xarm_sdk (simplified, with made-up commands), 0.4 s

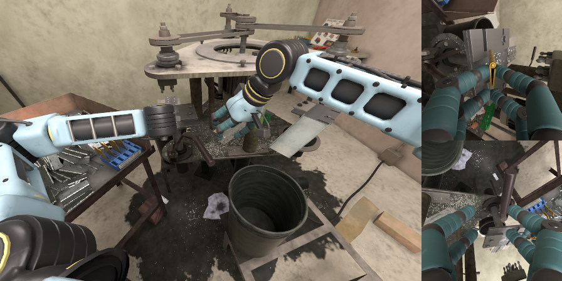R 473 178 297, 9 45 -89, -78 58 21, 39, tips 19 -28 131, 19 28 131, -19 28 131, -19 -28 131. L 479 421 257, 61 60 -51, 42 30 86, 1, tips 19 9 130, 19 -8 131, -19 -7 130, -19 3 130. Base. Head 29 40. Camera 128 43 572, 67 36 -65, 48 -88 0
right.set_servo_cartesian([472.9, 178.5, 296.9, 166.7, 23.7, -132.2])
right.set_gripper_position(300)
right.move_thumb(18.6, -28.0, 131.1)
right.move_index(18.6, 27.7, 131.1)
right.move_middle(-18.6, 27.7, 131.1)
right.move_ring(-18.6, -27.7, 131.1)
left.set_servo_cartesian([478.8, 420.6, 256.5, 120.9, -4.1, 132.1])
left.set_gripper_position(4)
left.move_thumb(18.5, 8.9, 130.2)
left.move_index(18.6, -7.8, 130.7)
left.move_middle(-18.6, -6.7, 130.4)
left.move_ring(-18.6, 3.0, 129.7)
base.move(0.0, 0.0, 0.0)
head.move(28.6, 40.2)

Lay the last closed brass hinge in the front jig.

right.set_servo_cartesian([472.5, 178.2, 297.2, 166.6, 23.7, -132.2])
right.set_gripper_position(303)
right.move_thumb(18.6, -27.9, 131.2)
right.move_index(18.6, 28.2, 131.3)
right.move_middle(-18.6, 28.2, 131.3)
right.move_ring(-18.6, -28.2, 131.3)
left.set_servo_cartesian([511.1, 412.6, 208.1, 112.1, 0.3, 136.9])
left.set_gripper_position(0)
left.move_thumb(18.5, -10.0, 120.2)
left.move_index(18.6, 21.8, 110.9)
left.move_middle(-18.6, 21.2, 111.6)
left.move_ring(-18.6, -22.6, 111.0)
base.move(-0.1, 0.0, 0.0)
